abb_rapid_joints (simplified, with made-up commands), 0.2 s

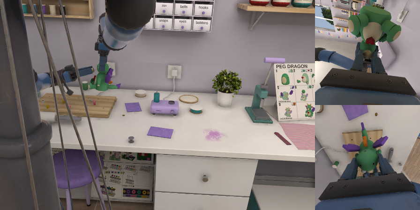R joints -29 62 38 8 -99 -78, 642 136 238, -6 14 -99, -95 -32 1, 59. L joints 21 29 46 103 -96 -103, 621 196 218, 31 -92 25, 95 31 -2, 26. Torso joints 676. Base. Camera -530 -437 626, 88 21 -42, 25 -97 4
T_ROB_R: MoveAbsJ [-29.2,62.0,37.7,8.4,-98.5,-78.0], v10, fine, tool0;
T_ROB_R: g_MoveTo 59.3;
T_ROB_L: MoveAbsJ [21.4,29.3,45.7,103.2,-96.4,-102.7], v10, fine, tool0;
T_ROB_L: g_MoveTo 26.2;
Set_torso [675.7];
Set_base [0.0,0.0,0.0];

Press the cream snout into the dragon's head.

T_ROB_R: MoveAbsJ [-29.2,61.8,38.4,8.5,-99.0,-77.9], v20, fine, tool0;
T_ROB_R: g_MoveTo 49.4;
T_ROB_L: MoveAbsJ [20.7,28.4,47.9,103.1,-94.9,-101.8], v50, fine, tool0;
T_ROB_L: g_MoveTo 0.4;
Set_base [0.0,-0.1,0.0];
